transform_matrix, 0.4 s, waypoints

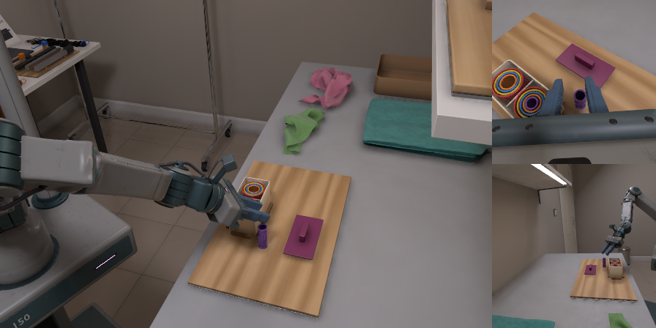R 413 389 110, 36 71 -60, 90 -45 1, 30. Camera 877 -156 761, -55 60 -59, 76 65 -4
matrix: 0.263 0.895 0.360 0.413 0.544 -0.445 0.711 0.389 0.797 0.009 -0.604 0.110; gripper: 0.030

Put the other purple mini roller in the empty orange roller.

matrix: 0.235 0.917 0.321 0.421 0.548 -0.398 0.736 0.386 0.803 0.003 -0.596 0.109
